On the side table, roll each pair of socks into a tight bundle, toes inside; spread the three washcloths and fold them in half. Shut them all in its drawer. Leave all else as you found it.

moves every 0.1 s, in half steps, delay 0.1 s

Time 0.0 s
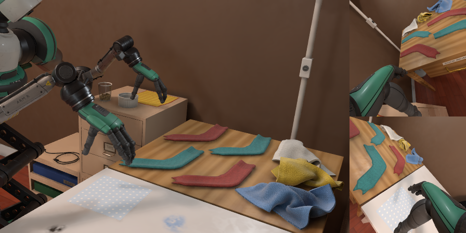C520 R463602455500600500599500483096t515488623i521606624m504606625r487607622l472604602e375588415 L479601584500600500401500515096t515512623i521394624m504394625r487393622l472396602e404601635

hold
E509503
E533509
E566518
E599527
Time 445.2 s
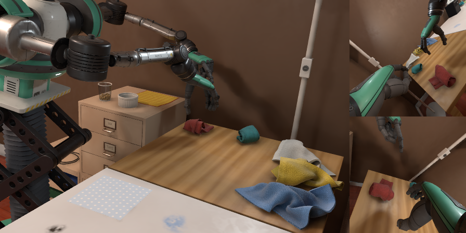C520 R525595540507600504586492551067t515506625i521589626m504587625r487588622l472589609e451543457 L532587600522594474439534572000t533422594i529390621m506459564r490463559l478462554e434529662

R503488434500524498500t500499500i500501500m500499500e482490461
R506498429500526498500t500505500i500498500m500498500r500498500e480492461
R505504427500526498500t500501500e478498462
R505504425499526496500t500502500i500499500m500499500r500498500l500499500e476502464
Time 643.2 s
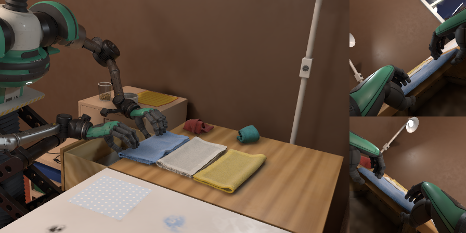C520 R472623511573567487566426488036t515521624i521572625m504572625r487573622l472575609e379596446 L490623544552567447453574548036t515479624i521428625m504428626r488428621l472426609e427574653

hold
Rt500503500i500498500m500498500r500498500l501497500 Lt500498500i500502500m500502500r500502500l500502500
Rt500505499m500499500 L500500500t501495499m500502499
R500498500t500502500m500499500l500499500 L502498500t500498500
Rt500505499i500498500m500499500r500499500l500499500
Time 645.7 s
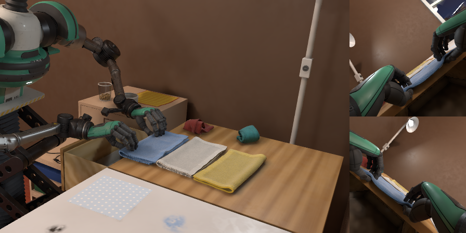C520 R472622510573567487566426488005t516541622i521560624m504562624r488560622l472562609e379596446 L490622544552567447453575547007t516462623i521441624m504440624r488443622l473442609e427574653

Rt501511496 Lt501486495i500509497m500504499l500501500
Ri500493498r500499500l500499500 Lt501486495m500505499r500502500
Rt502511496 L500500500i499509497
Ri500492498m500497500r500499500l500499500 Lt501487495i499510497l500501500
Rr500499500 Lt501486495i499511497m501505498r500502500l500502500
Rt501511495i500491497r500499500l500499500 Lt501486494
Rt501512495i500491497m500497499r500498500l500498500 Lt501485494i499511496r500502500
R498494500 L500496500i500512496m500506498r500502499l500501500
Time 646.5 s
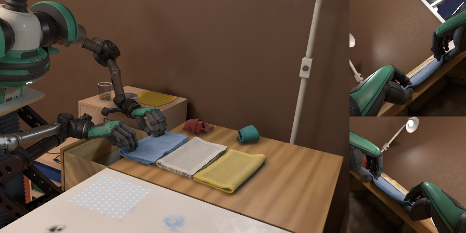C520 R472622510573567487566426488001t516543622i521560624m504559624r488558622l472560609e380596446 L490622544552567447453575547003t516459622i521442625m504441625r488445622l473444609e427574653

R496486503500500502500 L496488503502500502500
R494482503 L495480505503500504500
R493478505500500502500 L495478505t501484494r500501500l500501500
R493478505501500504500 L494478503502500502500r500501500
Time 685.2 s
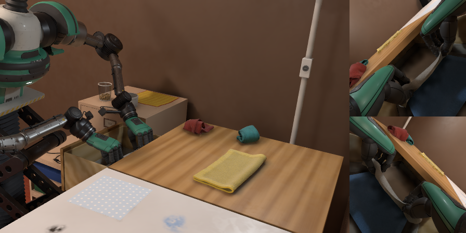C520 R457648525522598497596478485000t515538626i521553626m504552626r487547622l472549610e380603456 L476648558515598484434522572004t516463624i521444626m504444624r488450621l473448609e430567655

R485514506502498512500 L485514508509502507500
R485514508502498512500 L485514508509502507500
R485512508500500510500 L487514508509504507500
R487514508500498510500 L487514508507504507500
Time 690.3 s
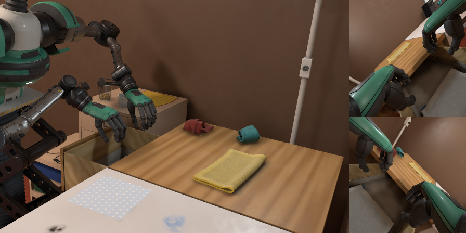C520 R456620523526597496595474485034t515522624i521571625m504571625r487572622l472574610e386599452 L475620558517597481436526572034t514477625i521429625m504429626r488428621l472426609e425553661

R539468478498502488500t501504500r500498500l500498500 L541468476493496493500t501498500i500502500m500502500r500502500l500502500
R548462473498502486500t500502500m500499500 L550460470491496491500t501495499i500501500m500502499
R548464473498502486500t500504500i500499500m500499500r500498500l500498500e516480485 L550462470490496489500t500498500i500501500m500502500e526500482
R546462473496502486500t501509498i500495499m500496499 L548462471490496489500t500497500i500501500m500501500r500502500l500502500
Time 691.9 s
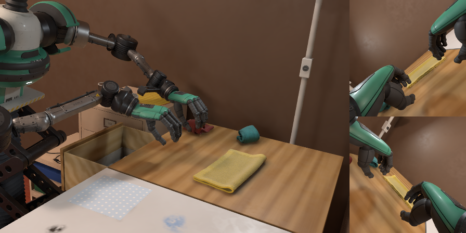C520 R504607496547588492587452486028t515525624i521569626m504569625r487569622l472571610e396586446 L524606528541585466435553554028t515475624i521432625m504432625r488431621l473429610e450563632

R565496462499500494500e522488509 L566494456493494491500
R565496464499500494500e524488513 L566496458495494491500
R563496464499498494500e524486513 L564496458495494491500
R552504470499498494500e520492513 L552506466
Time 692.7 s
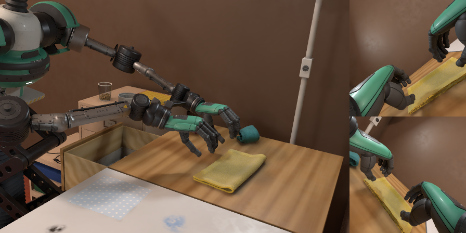C520 R528608482553584492584446488028t515525624i521569626m504569625r487569622l472571610e406582451 L548608513550578463437562546028t515475624i521432625m504432625r488431621l473429610e456570606

R534516481499500496500 L533516479
R534516481 L533512479499500496500
R530516483 L530512481
R519508489 L517510489
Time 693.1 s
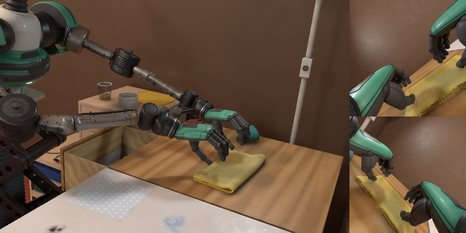C520 R536612478555583492583445488028t515525624i521569626m504569625r487569622l472571610e410581456 L556612507551577462438564546028t515475624i521432625m504432625r488431621l473429610e455572589

L506502497
hold
hold
hold
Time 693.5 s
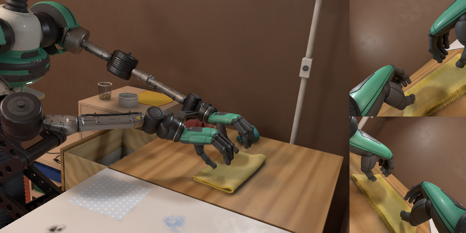C520 R538613477555583492582445488028t515525624i521569626m504569625r487569622l472571610e411581457 L558613507552577462438564546028t515475624i521432625m504432625r488431621l473429610e454572587

L500500500
R498502500 L500502500
R498508500 L500508500
R500512500 L498512500
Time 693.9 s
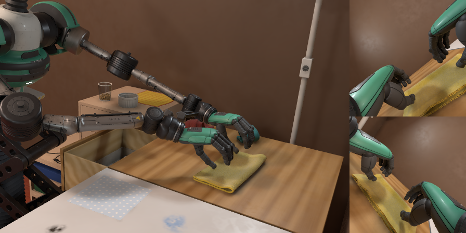C520 R538614477555583492582445488028t515525624i521569626m504569625r487569622l472571610e410582457 L558614507552577462438564546028t515475624i521432625m504432625r488431621l473429610e454573586

R500516500 L498514500
R500516500 L500512500
R500514500500500498500 L500512500
R500510500 L500510500
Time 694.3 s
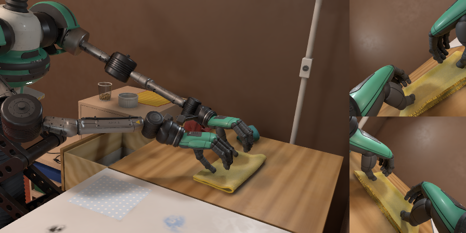C520 R538617477555583492582444488028t515525624i521569626m504569625r487569622l472571610e410583458 L558617507552577462438564546028t515475624i521432625m504432625r488431621l473429610e452574583

L500506500
hold
hold
R491502507 L493498505
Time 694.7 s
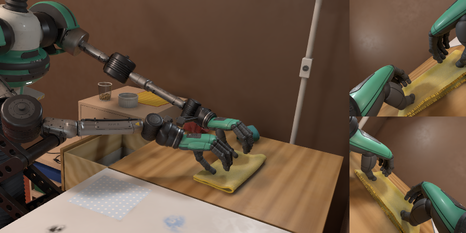C520 R538618477555583492582444488028t515526624i521569626m504569625r487569622l472571610e410583459 L558617507552577462438564546027t515474624i521432625m504432625r488431621l473429610e452574582

R480500513500500502500t500499500 L482498513500502502500
R476500514 L476500518503502504500
R476500514e486504486 L474502516503502504500
R476500516t500497500 L474502514t499502501
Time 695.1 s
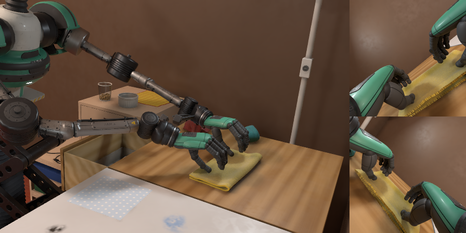C520 R533618479555583492582445488027t515527624i521569626m504569625r487569622l472571610e407585456 L553617510550578463438562547027t515474624i521432625m504432625r488431621l473429610e454575594

R476502514500500502500 L476502514503502504500
R478500513 L478500515503504504500
R480500513t500497501 L478502515t500503500
R487500508t500497501 L485502508500502502500t500504500
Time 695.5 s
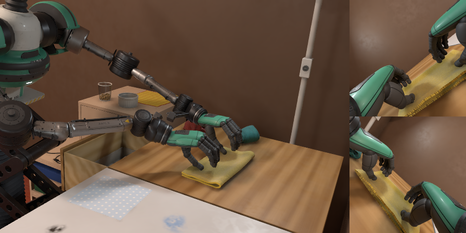C520 R529618482554584492583445488027t515526624i521569626m504569625r487569622l472571610e405586455 L549617512548579463438561549026t515473625i521432625m504432625r488431621l473429610e454575600

Rt500497501
L500500500
Lt500504501
R498500502 L498500502
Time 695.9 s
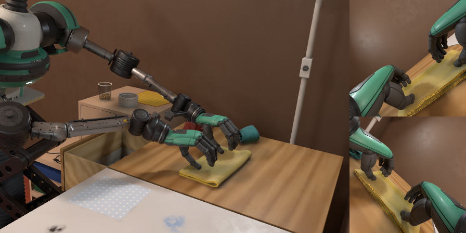C520 R528618483554584492583445488028t515526624i521569626m504569625r487569622l472571610e404587454 L548617513547580462437560549027t515473624i521432625m504432625r488431621l473429610e454575603

R485500510500500502500t500497501 L485500510502502502500t500505501e503492522
R472502518 L472502518e500490540
R467502521500502502500 L465502521502502502500
R465500521t500496500 L463502522503504504500
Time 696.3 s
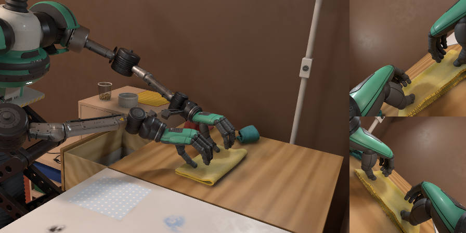C520 R523618486553584492583446488027t515526625i521569626m504569625r487569622l472571610e402588453 L543617516546581463438559551027t515474624i521432625m504432625r488431621l473429610e454573610

R465502521 L463504522
R467502521500500502500t500495500 L465502523501504504500t500505500
R467502521e487504492 L465502521501504504500
R465500521500502502500e487502492 L465502521503504504500t500506501
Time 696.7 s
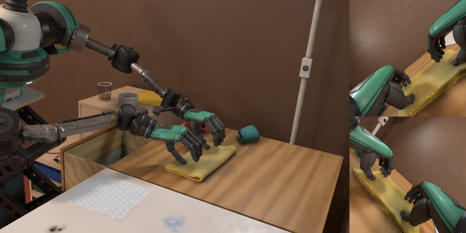C520 R516618491552585492584447487029t515525624i521569626m504569625r487569622l472571610e398590452 L535617521543582463438557553028t515474624i521432625m504432625r488431621l473429610e452572619

R465502521 L463502522
R467502521500500502500 L463502524502504502500
R467502521 L465504523503504504500t500505501
R467502521500500502500 L465504521
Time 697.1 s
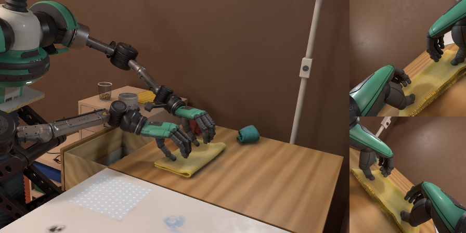C520 R508618495552585492584448487029t515525624i521569626m504569625r487569622l472571610e395592451 L527617526541583463438555556027t515474624i521432625m504432625r488431621l473429610e450570627

R467502521500502502500t499497501 L467502521502502502500
R468502519 L467502521502502502500t500506501
R468500519 L467502521
R469500521500500502500 L467502521500504502500t499506501
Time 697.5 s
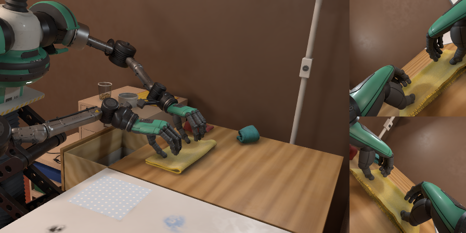C520 R501618499551586491584448486028t515526625i521569626m504569625r487569622l472571610e392594451 L520617530540584464438554557027t516474624i521432625m504432625r488431621l473429610e447570634

R469502521e493504497 L469502521
R471502521 L469504521503502504500
R470500519t500496500 L469504521503502504500t499506500e488486526
R468500519 L467502521e486488526
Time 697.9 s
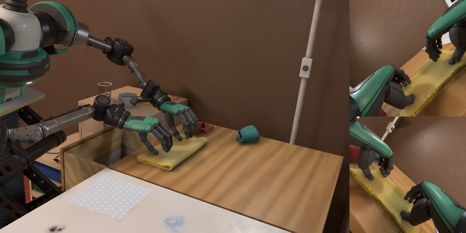C520 R495618504550586491585449486028t515526625i521569626m504569625r487569622l472571610e390595450 L513617534538585464438552559027t515474624i521432625m504432625r488431621l473429610e444568640

R468502519500502502500 L466502519500502502500
R468502519 L466504519502502502500
R469500521 L469502521502502502500
R468500519 L469502521502502502500
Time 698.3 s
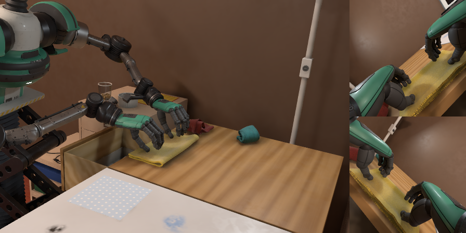C520 R488618508550586491585450485029t515525624i521569626m504569625r487569622l472571610e387597451 L506617539537586464439551560028t515475624i521432625m504432625r488431621l473429610e440566645

R470500519 L469502521500504502500
R472500518 L471502521t499505501
R482500513 L482502513
L493502505
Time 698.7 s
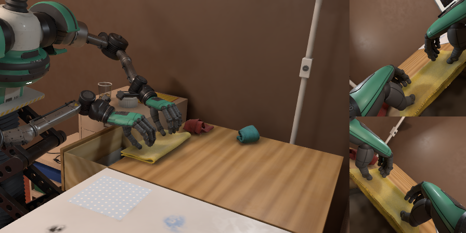C520 R482618512550586491585450485029t515525624i521569626m504569625r487569622l472571610e385599452 L500617542535586464439551561029t515475624i521432625m504432625r488431621l473429610e436565650

Lt499505501
hold
L502500500
R500490500500500498500t499498501 L500492500t499505501
R498480500e505492495 L500482500498500498500
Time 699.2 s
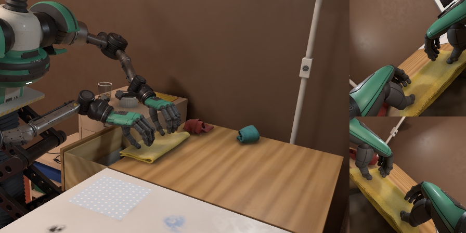C520 R482618512549586491585450485029t516525624i521569626m504569625r487569622l472571610e385599452 L499617543535586464439550561028t515475624i521432625m504432625r488431621l473429610e436565650

R496472501499500496500t499499501e505492493 L498476502497500496500
R492474501499500494500t499500500i500501500m500501501r500502500l500502500e501496496 L496476503497500494500t500502500i500498500m500498500r500498500l500498500
R483482507499502490500t500501499m500501500e491502497 L483484511493500493500t501498499
R472492512498500486500i500502500m500502500 L472492516491500491500t501498499i500497500m500497500r500497500l500497500
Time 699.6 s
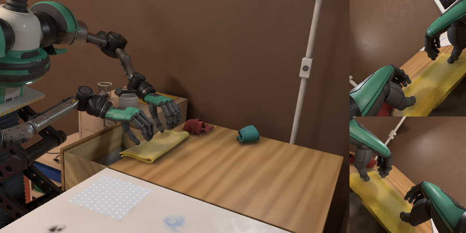C520 R481613512553584491583446485031t514523625i521569626m504569625r487570622l472572610e385598451 L499613543538585462441553560034t514480625i521431625m504431625r488430621l473428610e434564652

R464496517498500484500t501499500i500502500m500502500r500502500l500502500 L465496521488500490500
R462498518498500484500i500502500m500502500 L465500521488500490500t500502500i500497500m500497500r500497500l500497500
R464498516498500484500t500497500i500503500m500503500r500503500l500503500 L467500521488500490500
R468502515498500486500i500502500m500502500r500501500l500502500 L468502519488500490500t500503500i500498500m500497500r500497500l500497500
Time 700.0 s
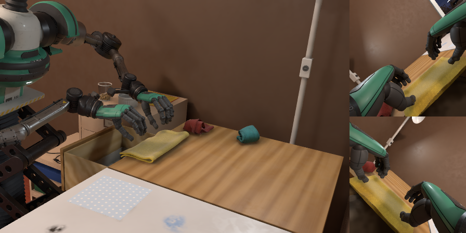C520 R474612515562578489576437486034t515522625i521571626m504571625r487572622l472574610e380600451 L492612547544578456445562555036t515479624i521428625m504428625r488427621l473425610e425566658

R475518512498500488500t500497500i500503500m500503500r500503500l500503500 L476516514490500489500i500498500e477508511
R485532506499500490500t500498500r500502500 L485532510493500491500t500502500i500498500m500498500r500498500l500498500
R490542503497500490500t500497500i500503500m500503500r500503500l501503500 L493540507493500493500t500502500i500498500m500498500r500498500l500498500
R492540503497500490500i500501500e490504501 L493540507493500495500t500503500i500498500m500498500r500498500l500498500
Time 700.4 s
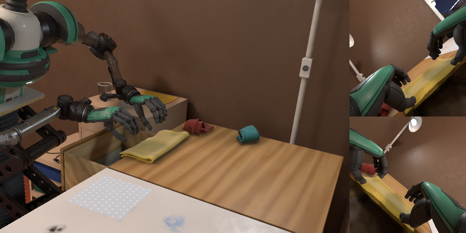C520 R469616517569572488571430487040t515519625i521575626m504575625r487575622l472577610e376602452 L487616550549572451450570551041t515481624i521425625m504425625r488425621l473423610e421569659

R490540503499500492500t500497500i500502500m500502500r500502500l500502500e492504503 L491542507493500495500i500498500m500498500r500498500l500498500
R490536503499500492500e490504503 L491538507495500493500
R492524503 L495524505
hold
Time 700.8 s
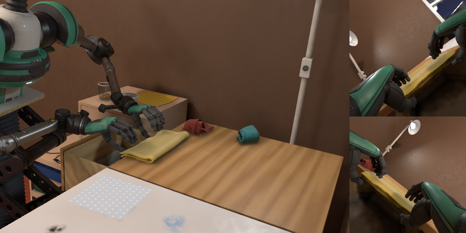C520 R468623518573567487566426488045t515517625i521577626m504577625r487577622l472579610e374603453 L486623551552568448452574548045t515483624i521423625m504423625r488423621l473421610e419573658

L500500500
hold
Rt500498500i500502500m500502500r500502500l500502500 Lt500502500i500497500m500498500r500497500l500498500
R504500497t500497500i500503500m500503500r500503500l500503500 L502500498t500503500m500497500l500497500
R506500497t500498500i500502500m500502500r500502500l500502500 L504502497t500502500m500498500
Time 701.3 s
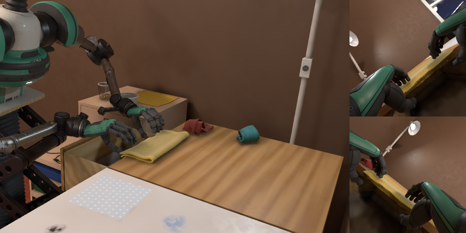C520 R468624518573567487566426488048t515515625i521578626m504578625r487578622l472581610e374603453 L486624552552567448453574548048t515484624i521422625m504422626r488421621l473419610e419574658

R506500497t500496500i500504500m501504500r500504500l500504499 L506502497t500504500i500496500m500496500r500496500l500496500
R506500497t500498500i500502500m501502500r500502500l500502500 L506502497t500502500i500498500m500498500r500498500l500498500
R506500497t500495500i500505500m500505500r500506500l501503500 L506502497t500505500i500495500m500495500r500495500l500495500
R505500495 L505502495
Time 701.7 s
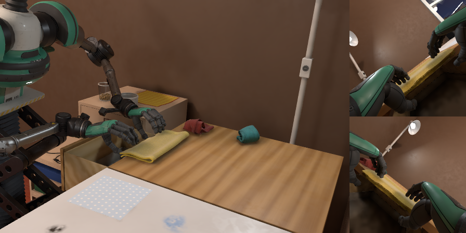C520 R469625517573567487566426488056t514512625i521582626m504582625r487583622l472585609e375603453 L487625551552567448453574548056t514488624i521418625m504418626r488417621l473414610e420575657

R513500492l500503500 L513500492
R522500487 L522500487
R528500484 L528500484
R528500484 L528500484
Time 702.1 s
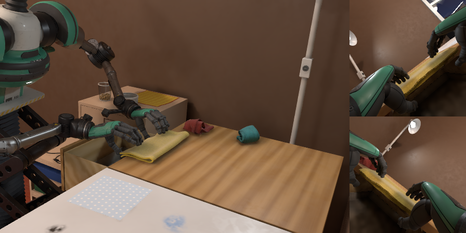C520 R472625515573567487566426488061t514509625i521585626m504585625r487586622l472588609e375602452 L491625549552567448453574548061t514491624i521415625m504415625r488414621l473412609e421577656

R528498484 L526498484
R524498486t501502500i500498500m500498500r500497500l500498500 L522500485t501498500i500503500m500502500r500503500
R513498492t501505500 L513498492t501494500m500501500l500503500
R502496498t500502500i500499500r500498500 L504496499t500497500m500502500l500500499
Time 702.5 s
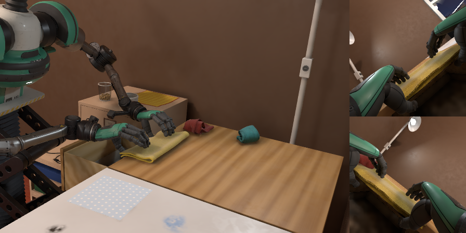C520 R478625512573567487566426488059t515510625i521584626m504584625r487585622l472586610e377601452 L496625545552567448453574548059t515490624i521416625m504416626r488416621l473412610e423580652

R496496501t500501500r500495500l500495500 L496494503t500497500i500502500r500503500l500504499
R496496503t500506500i500496500m500498500r500494500l500494500 L494494503t500492499i500505500m500504499r500506500l499507500
R496496503t500501500i500498500r500498500l500500499 L496496503t500497500m500505500r500505500l500504500
R496496503t500504500i500495500m500495500r500496500l500497500 L498496502t500496500i500505500m500505500r500505500l500505500
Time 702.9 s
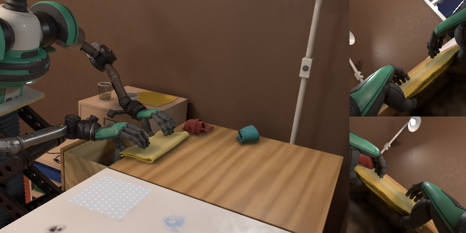C520 R478624512573567487566426488053t515514625i521581626m504582625r487579622l472581610e377601452 L495624546552567448453574548049t515483624i521421625m504419625r488421621l473419609e423579652

R496496503t500504500i500495500m500495500r500496500l500496500 L496496503i500504500m500505500l500504500
R496496503i500495500m500495500r500494500 L496494503t500499500i500501500m500501500r500504500l500505500
R496496503t500504500i500494500m500495500l500496500 L496494503t500492499i500504500m500502500r500504500l500505500
R496496503t500504500i500494500m500495500r500495500l500496500 L496494501t500497500i500504500m500504500r500504500l500504500
